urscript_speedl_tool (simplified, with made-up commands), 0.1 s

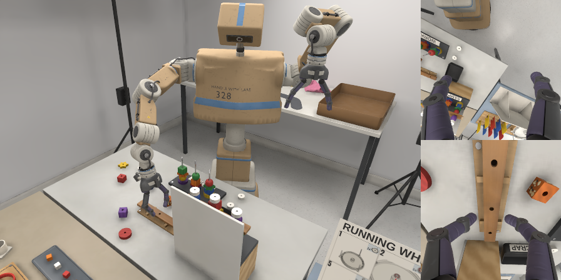R -187 772 830, 21 97 -16, 60 0 80, 45, tips 0 -32 146, 0 31 146. L 352 392 950, 0 100 -3, 100 0 -10, 126, tips 0 75 146, 0 -74 147. Base. Camera 1630, 1 49 87, 100 -1 0

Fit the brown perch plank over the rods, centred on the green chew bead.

right: speedl(in_tool([0.014, 0.003, 0.049, 0.00, 0.00, 0.00]), a=5)
right: rq_move(167)
right: set_thumb([0.000, 0.000, 0.000])
right: set_index([0.000, 0.000, 0.000])
left: speedl(in_tool([0.000, 0.000, 0.000, 0.00, 0.00, 0.00]), a=5)
left: rq_move(0)
left: set_thumb([0.000, 0.000, 0.000])
left: set_index([0.000, 0.000, 0.000])
set_base([0.000, 0.000, 0.00])
